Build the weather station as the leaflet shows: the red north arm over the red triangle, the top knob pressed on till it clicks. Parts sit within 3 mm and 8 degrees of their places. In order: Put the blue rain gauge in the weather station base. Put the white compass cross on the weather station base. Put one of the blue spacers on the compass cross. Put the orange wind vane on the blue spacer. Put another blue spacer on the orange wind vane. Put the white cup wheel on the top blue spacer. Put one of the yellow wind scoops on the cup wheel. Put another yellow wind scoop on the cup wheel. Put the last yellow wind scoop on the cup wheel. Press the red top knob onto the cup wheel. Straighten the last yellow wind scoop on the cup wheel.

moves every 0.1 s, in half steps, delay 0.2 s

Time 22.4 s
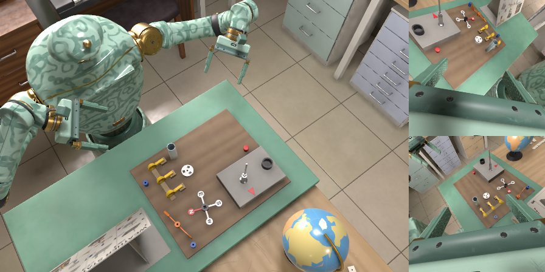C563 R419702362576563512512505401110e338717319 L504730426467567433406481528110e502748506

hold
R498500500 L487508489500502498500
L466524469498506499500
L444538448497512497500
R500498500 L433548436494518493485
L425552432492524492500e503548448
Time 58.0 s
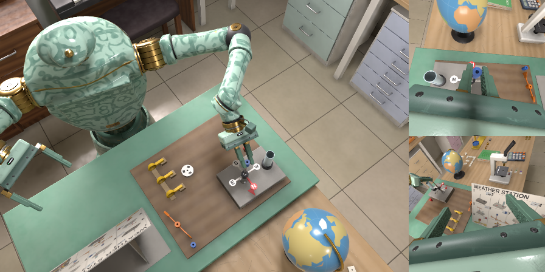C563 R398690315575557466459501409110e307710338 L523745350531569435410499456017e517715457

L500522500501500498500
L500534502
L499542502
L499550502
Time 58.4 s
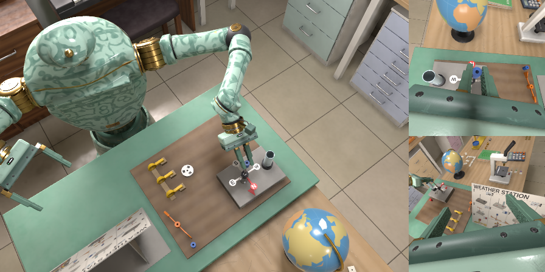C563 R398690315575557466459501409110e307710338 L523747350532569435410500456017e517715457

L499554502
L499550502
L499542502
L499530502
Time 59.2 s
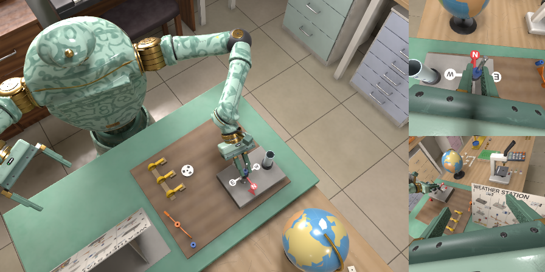C563 R398690315575557466459501409110e307710338 L523764350532569435410500456017e518721457

hold
hold
L498500500500500500513
hold
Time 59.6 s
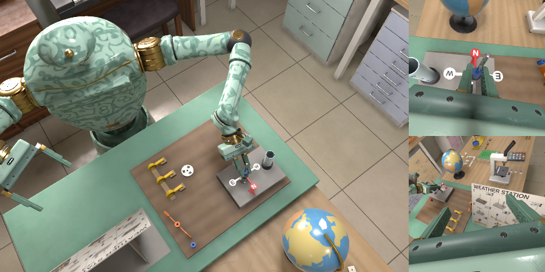C563 R398690315575557466459501409110e307710338 L523766350532569435410501456017e518721457

hold
hold
L499494504
L491474521
L478454536500500502500
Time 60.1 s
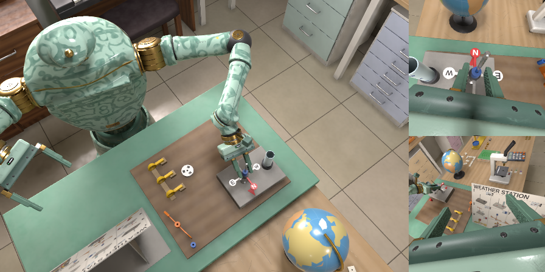C563 R398690315575557466459501409110e307710338 L523766350532569435410501456030e518721457

L453452528505500503500
L429466505512498505500e497464472
L410494485521498509500e496448433
L396516479526496514503e490444410
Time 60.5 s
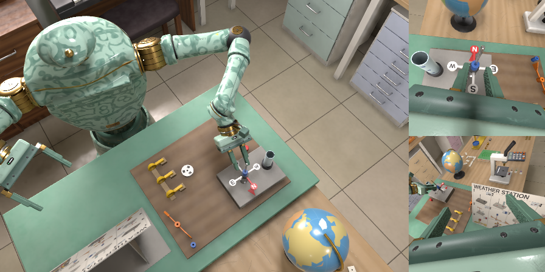C563 R398689315575557466459501409110e307710338 L518759355532570436410500456030e518721461

L390530474531496517500e478444388
L395532467533496518507
L404534456535496518500
L414532445534494520503
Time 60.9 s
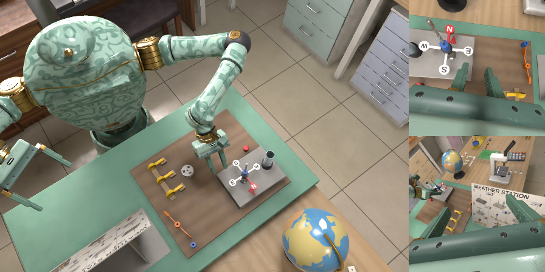C563 R398690315575557466459501409110e307710338 L497761351526582449411500454033e516710443

L425532432534494520500
L435530421534496520500
L443530411530496519500
L450528405527496518500
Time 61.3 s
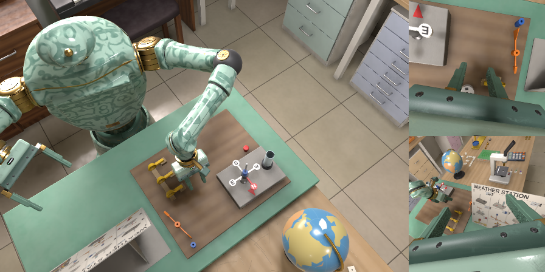C563 R398690315575557466458501409110e307710338 L479768340515595473413500450040e505705417

L456526414520498516500
L459524428515498511500
L467522449508498506500
L478520468503500503500
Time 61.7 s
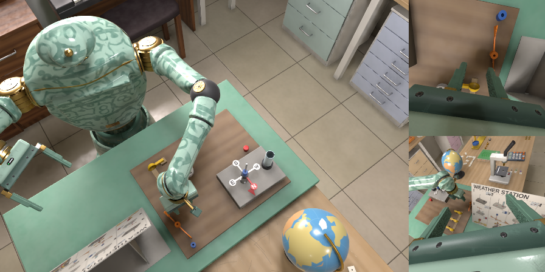C563 R398690315575557466458501409110e307710338 L467775321502600494415499448040e487711393

L490518486
L499516496
L502508500
L502502500
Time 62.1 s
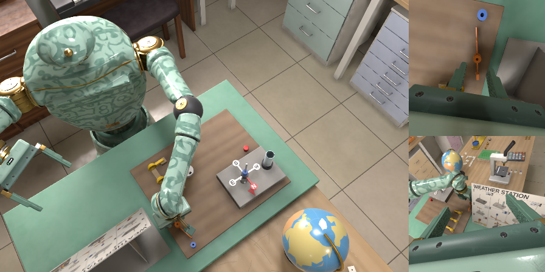C563 R398690315575557466459501409110e307710338 L461779314498600500415498447040e476717385

hold
hold
L500518502
L500538502502500500500
L500550502
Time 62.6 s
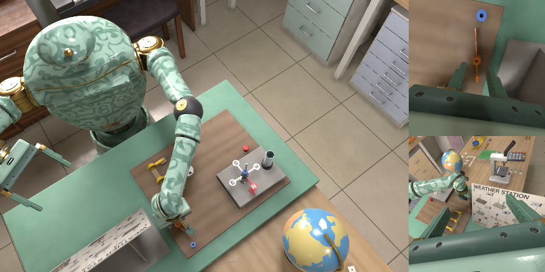C563 R398690315575557466459501409110e307710338 L462781314499600499415498447040e476718385

L500546500
L500538500
L500526502
L500514502
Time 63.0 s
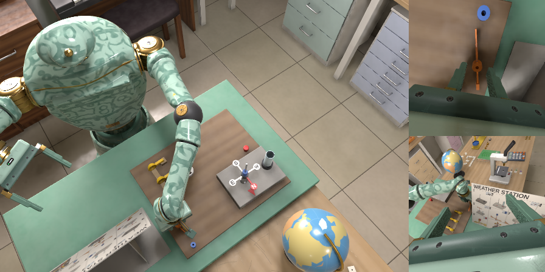C563 R398690315575557466459501409110e307710338 L462789314499600500415499447040e475723384

hold
hold
L498498500
L498498500500500500470
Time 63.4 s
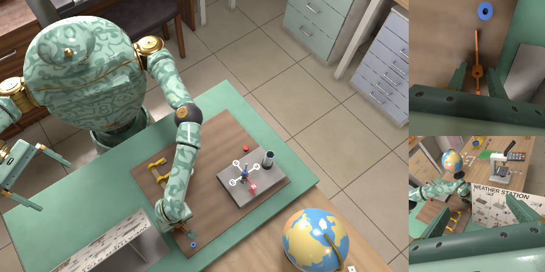C563 R398690315575557466459501409110e307710338 L462794314499600500415499447040e475725384

hold
hold
hold
L500496502
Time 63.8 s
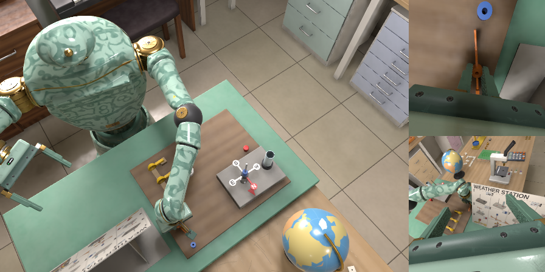C563 R398690315575557466459501409110e307710338 L462794314499600500415499447019e475725384

L500480502
L500458502
L505430505500508500500
L515410509500518500500
L530398519500532500500
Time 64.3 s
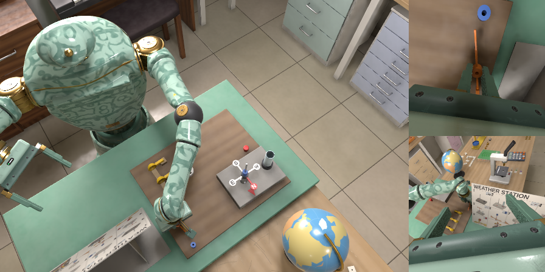C563 R398690315575557466459501409110e307710338 L462788314499600500415499448019e476723384

L542400529500546500500
L557410539500556500500
L567422545502560500500
L572434550502564500500
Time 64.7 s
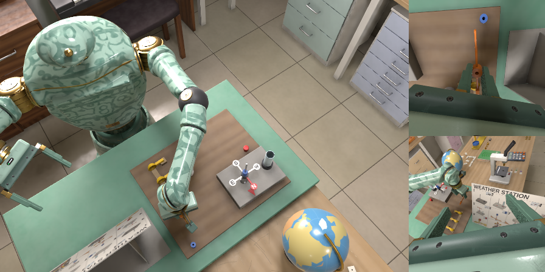C563 R398690315575557466459501409110e307710338 L469768318499600499404499472019e480711389

L572442550502566500500
L572448548502564500500
L572448548500564500500
L572450548500566500500
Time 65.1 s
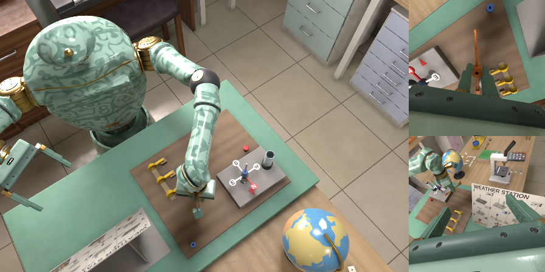C563 R398690315575557466459501409110e307710338 L483754328499600499402500518019e489702399

L570448548501566498500
L572446550501564498500
L577444551502564500500
L582448556502562500500
